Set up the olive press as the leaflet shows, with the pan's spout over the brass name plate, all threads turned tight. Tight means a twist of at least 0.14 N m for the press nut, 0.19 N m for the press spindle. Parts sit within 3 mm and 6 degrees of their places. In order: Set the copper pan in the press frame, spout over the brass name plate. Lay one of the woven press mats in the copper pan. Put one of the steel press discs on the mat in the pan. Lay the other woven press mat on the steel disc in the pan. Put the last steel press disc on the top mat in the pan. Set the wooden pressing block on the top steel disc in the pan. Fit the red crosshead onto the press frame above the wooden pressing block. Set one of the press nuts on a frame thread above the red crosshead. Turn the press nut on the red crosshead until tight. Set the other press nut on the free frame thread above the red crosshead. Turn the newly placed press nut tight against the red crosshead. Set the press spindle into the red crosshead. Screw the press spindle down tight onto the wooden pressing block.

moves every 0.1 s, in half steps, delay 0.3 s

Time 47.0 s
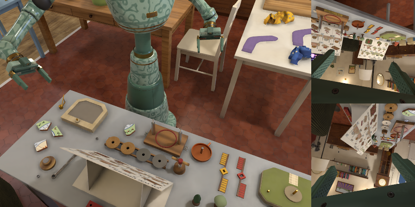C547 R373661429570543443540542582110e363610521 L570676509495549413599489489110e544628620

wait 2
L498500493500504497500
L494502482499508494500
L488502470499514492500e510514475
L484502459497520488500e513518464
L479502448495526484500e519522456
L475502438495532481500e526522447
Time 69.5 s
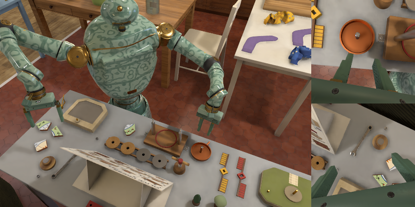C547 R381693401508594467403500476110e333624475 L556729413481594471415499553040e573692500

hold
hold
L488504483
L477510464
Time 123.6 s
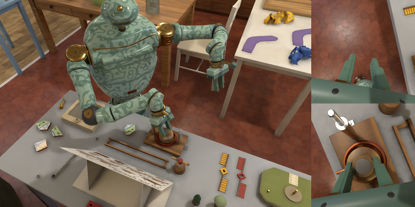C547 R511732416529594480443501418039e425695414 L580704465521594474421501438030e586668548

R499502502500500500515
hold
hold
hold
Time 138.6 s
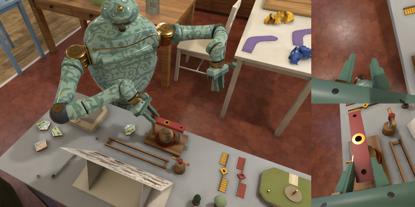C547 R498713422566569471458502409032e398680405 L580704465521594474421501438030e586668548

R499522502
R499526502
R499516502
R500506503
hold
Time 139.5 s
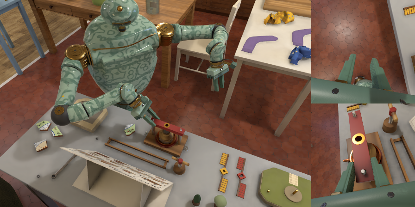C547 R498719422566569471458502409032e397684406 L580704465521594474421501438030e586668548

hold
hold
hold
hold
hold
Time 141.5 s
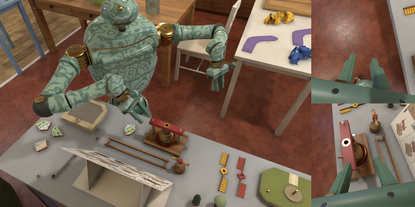C547 R482702415560575471455502411046e382668406 L579704465521594473421500438030e586668548

R389526470508508516500
R390536475508506516500
R389540480509506517500
R389540480509506517500
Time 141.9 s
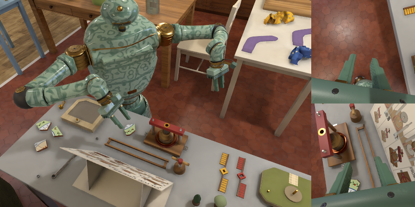C547 R458701405548583474450501413046e357664416 L579704465521594473421500438030e586668548

R390540478511506516500
R390540478509506515500
R391540474508508516500
R392540472509508517500
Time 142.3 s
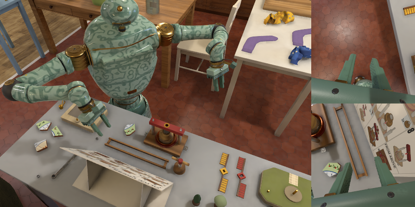C547 R437708401539589477447501415046e345665426 L579704465521594473421500438030e586668548

R395540469511506516500
R397540466509506515500
R400540463509506515500
R400542460509506515500
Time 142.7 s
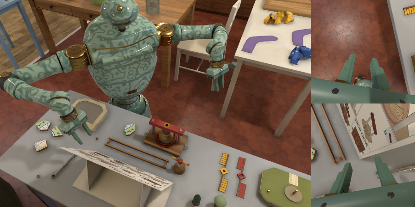C547 R412717394527595483443501418046e334665441 L579704465521594473421500438030e586668548

R403542455509506515500
R404542453509508515500
R407542450511506516500
R409542447509506515500
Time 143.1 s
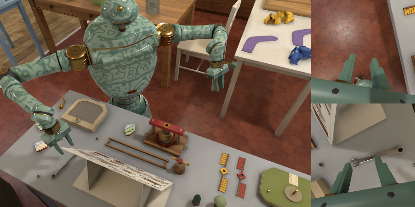C547 R390726386517598489439501421046e332664444 L579704465521594473421500438030e586668548

R417540448507506513500
R422536450507506513500
R441528459506504512500
R461520472504504508500
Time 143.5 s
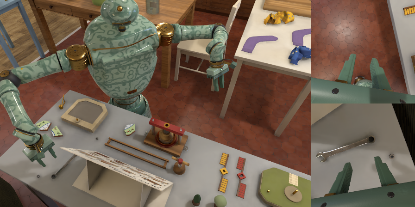C547 R373734377508600495436501423046e334666441 L579704465521594473421500438030e586668548

R480508487
hold
hold
hold
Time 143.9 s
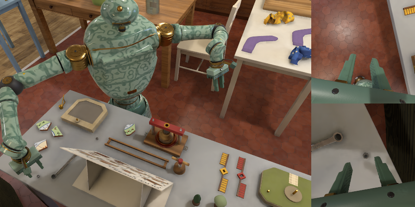C547 R359741368501600501433501426046e338669435 L579704465521594474421501438030e586668548

hold
hold
R501508498500492500479
R504520498500484500500
R504526498500478500500
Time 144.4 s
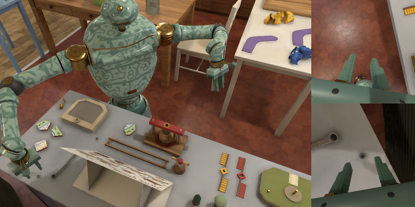C547 R359741368500600500433500426046e338669435 L579704465521594474421501438030e586668548

R501528498500478500500
R500528500500486500500
R502528501500494500500
R500516500
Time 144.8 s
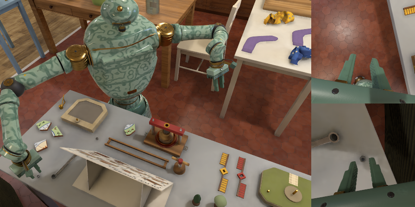C547 R360745367500600500443500418025e339671433 L579704465521594474421501438030e586668548

R500504500
hold
hold
R499500502500500500475
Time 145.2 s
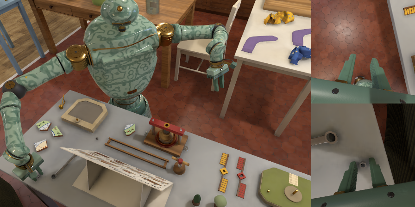C547 R360750367500600501446501416025e340672432 L579704465521594474421501438030e586668548

hold
hold
R500498500
R500494500
R502474501500496500500
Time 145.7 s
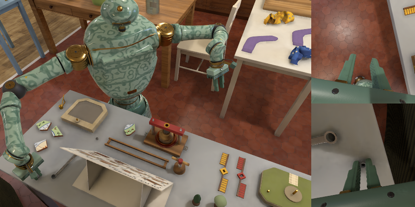C547 R360750367500600500446501416012e340672432 L579704465521594474421501438030e586668548

R506452505500490500500
R525440520500474500500
R549438535500456500500
R567444547500444500500
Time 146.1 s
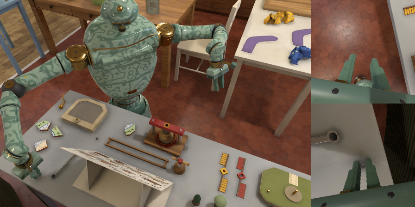C547 R360747367500600500448500414012e340671433 L579704465521594474421501438030e586668548

R578452556503440500500
R583458560503438500500
R587458558501436498500
R587460558501436498500
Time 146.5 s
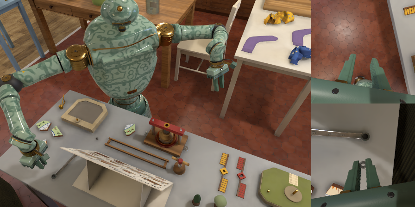C547 R371734375500600499479499402012e336668437 L579704465521594474421501438030e586668548

R588460556503436500500
R591460553503436500500
R593460550501436498500
R594462545500436500500e538500454
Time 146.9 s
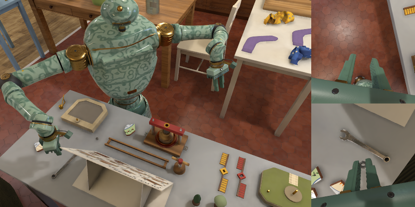C547 R389726387500600499525500403012e336667437 L579704465521594474421501438030e586668548

R595462544500434500500
R598462541503434500500
R599464539503436500500
R600468537500436500500
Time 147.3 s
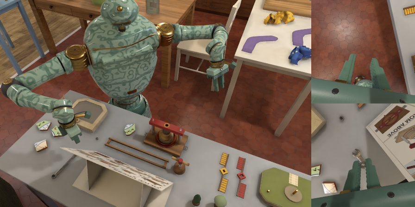C547 R409717397500600499567500426012e342668429 L579704465521594474421501438030e586668548

R601470536500436497500
R601474536501436498500
R601480536501436498500
R603486534498434499500
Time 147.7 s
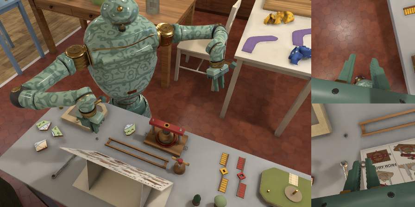C547 R430710405499600500594500465012e357667416 L579704465521594474421501438030e586668548

R604490533500432497500
R604494533501432498500
R604500533501432498500
R604506533500434497500
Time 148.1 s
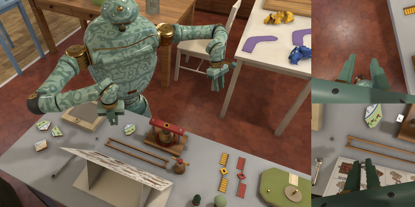C547 R455706413500600500598500520012e385667405 L579704465521594474421501438030e586668548

R605508531500434497500e612534509
R601508530500436497500e608536518
R590508527500442497500e594524523
R570506521500454497500e568510520
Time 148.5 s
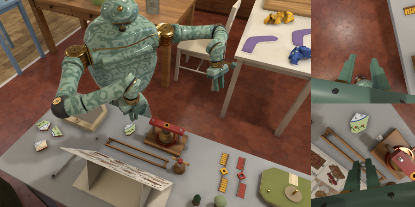C547 R474706419500600501580500560012e403669403 L579704465521594474421501438030e586668548

R547504514500470497500e545504514
R524502506500486497500e522506507
hold
hold
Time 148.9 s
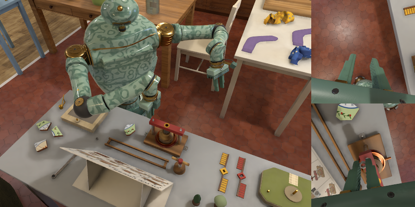C547 R492708424500600501551499586012e424674407 L580704465521594474421501438030e586668548

R497498500500500500500
R499500502500494500500
R498506499500460500500e503508502
R498512499500426500500e500516503
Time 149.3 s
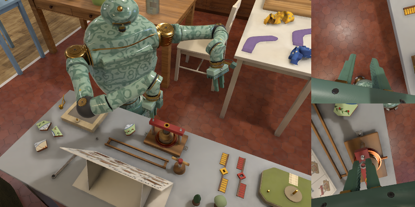C547 R494708424501600501548499588012e426674408 L579704465521594474421501438030e586668548

R498514499498410499500e500516503
R498514499498406499500e499512502
R498512499500406500500e499512502
R497512500500412500500e500516503
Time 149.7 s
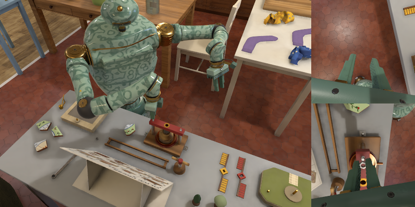C547 R494710424501600501513499599012e426676409 L580704465521594474421501438030e586668548

R499508502500444500500
hold
hold
hold
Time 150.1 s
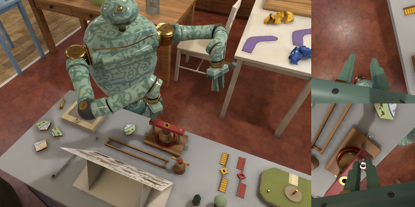C547 R493713424501600500450500587012e426679409 L580704465521594474421500438030e586668548

R500502500499500502500
R500506500499498502500
R502508501
R502508501
R499508502
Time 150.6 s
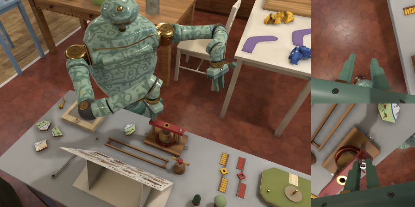C547 R494713424500600500447500585012e427680409 L579704465521594474421501438030e586668548

R500510500500508500500
R500504500500546500500
R500502500498588499500
R500502500498608499500
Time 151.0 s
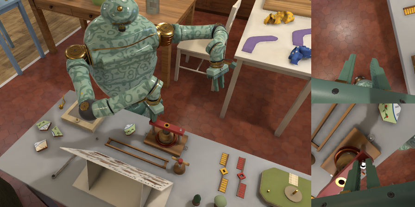C547 R493715424500600500447500585012e426682410 L579704465521594474421501438030e586668548

R501502498500610500500
R501502498498610499500e496466495
R501502498497610500500
R501500498497612500500
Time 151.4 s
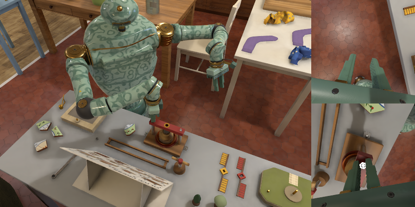C547 R493715424500600500507500600012e425674408 L579704465521594473421501438030e586668548

R501500498497612500500
R501500498497610500500
R501500498497610500500
R502500497498612499500
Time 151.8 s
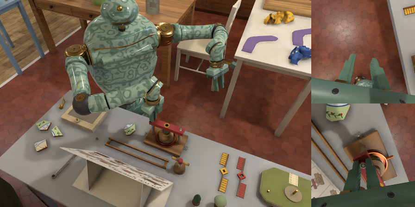C547 R493715424500600500571500570012e424668407 L579704465521594474421501438030e586668548

R501500496498612499500
R501500496497610500500
R501500496497610500500
R501498496498612499500
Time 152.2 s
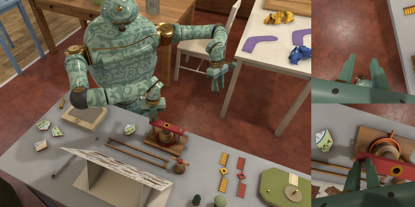C547 R494715425500600500600500496012e424659407 L579704465521594474421501438030e586668548

R501498496497610500500
R501498496497610500500
R501498496497610500500
R501498496497612500500
